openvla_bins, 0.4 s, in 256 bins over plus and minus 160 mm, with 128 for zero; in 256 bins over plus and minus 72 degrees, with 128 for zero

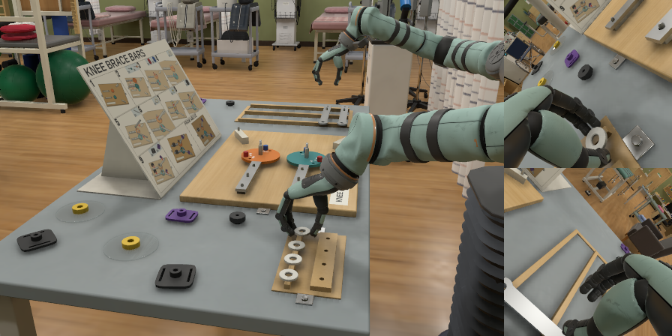R 229 -260 1479, 1 93 37, -97 -7 21, 34, tips 12 16 104, 18 62 105, 3 63 105. L 87 105 845, -2 93 38, 98 10 -19, 24, tips 12 -20 104, 20 -56 106, 6 -58 106. Base. Camera 432, -1 -93 -37

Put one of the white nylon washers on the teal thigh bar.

128 128 128 128 128 128 108 128 128 128 128 128 128 128 128 128 128 119 125 128 128 128 22 129 124 127 127 129 127 127 129 127 128 128 128
